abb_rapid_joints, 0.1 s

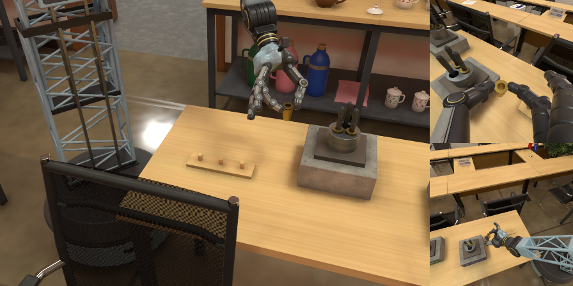R joints -66 67 -36 102 77 -19 82, 775 341 211, 79 -23 -58, -27 -96 1, 23, tips 0 -25 175, 30 95 176, 0 22 177, -30 99 175. Torso joints 730. Camera 1477 -339 822, -67 42 -61, 54 84 -1
MoveAbsJ [-66.4,66.8,-35.9,102.2,77.3,-19.2,82.4], vmax, fine, tool0;
g_MoveTo 23.3;
Set_thumb [0.0,-24.9,175.2];
Set_index [30.3,95.1,175.5];
Set_middle [0.0,21.8,177.1];
Set_ring [-30.3,98.7,175.3];
Set_torso [730.4];

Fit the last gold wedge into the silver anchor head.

MoveAbsJ [-64.7,65.3,-33.4,98.4,93.0,-21.6,65.9], vmax, fine, tool0;
g_MoveTo 8.9;
Set_thumb [0.0,-11.6,171.2];
Set_middle [0.0,2.0,169.8];
